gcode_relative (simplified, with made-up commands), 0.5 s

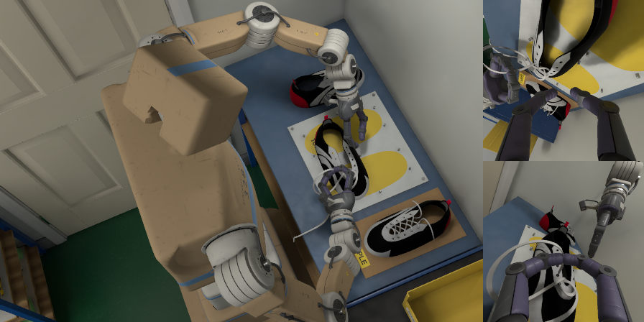R 370 23 102, 32 94 -11, 80 -20 57, 0, tips 0 -7 130, 0 4 131. L 465 68 114, -1 -56 -83, 79 50 -34, 19, tips 0 19 146, 0 -17 147. Base. Camera 51 -580 1660, 5 43 -90, 92 -37 -12

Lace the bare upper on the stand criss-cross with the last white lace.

T1 G91 G1 X6.7 Y-3.8 Z-13.9 A-0.5 B-2.3 C-1.1 S0.2
T2 G91 G1 X0.0 Y0.0 Z0.0 A0.0 B0.0 C0.0 S19.5
